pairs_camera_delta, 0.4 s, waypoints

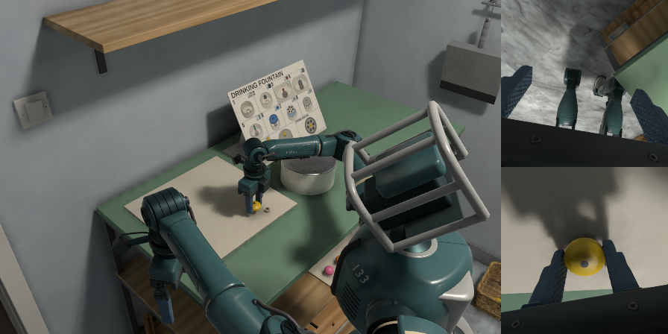R 12 122 1423, -1 81 58, 58 -47 67, 40. L -142 239 862, 0 81 58, 15 -58 80, 110. Base. Camera 964, 0 -81 -58

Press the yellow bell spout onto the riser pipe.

R: position x=+94 y=-130 z=+21 rotation rx=-0.3 ry=+16.2 rz=+11.5 grip=-11 | L: position x=+0 y=+0 z=+0 | base forward=+0 left=+0 turn_left=+0.0
